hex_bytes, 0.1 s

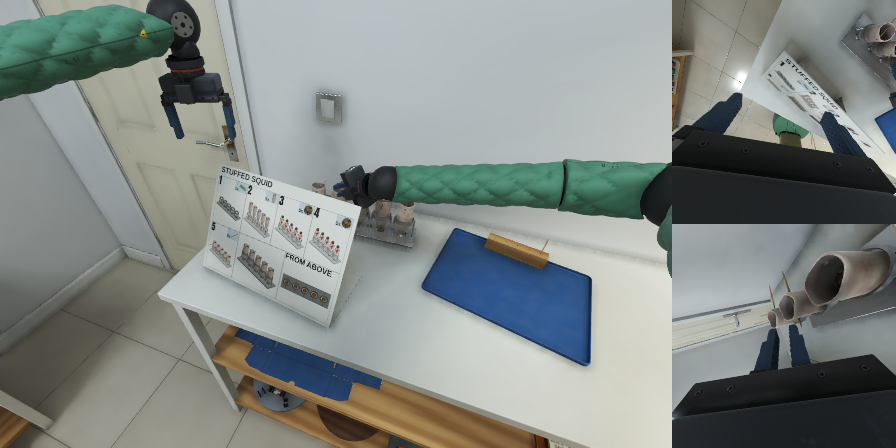R 12 483 752, -54 51 67, 44 85 -29, 16. L -298 266 654, 0 100 0, 100 0 0, 110. Base. Camera 640, 0 63 77, 100 0 0

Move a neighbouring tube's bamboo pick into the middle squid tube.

7BF86082284E7EE794E4F800800800800800800000800800800
